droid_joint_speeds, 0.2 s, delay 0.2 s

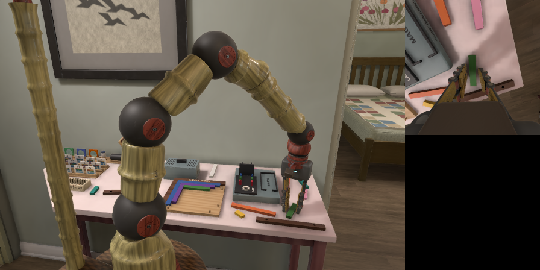R joints 34 8 34 91 0 47 -28, 485 -304 24, 0 0 -100, -11 -99 0, 30. Torso joints 26. Base. Camera -419 -391 596, 85 41 -33, 43 -90 -1

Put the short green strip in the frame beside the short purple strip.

[0.00, 0.02, -0.01, -0.02, 0.00, 0.02, 0.00, 0.92, 0.000, 0.000, 0.000, 0.00]
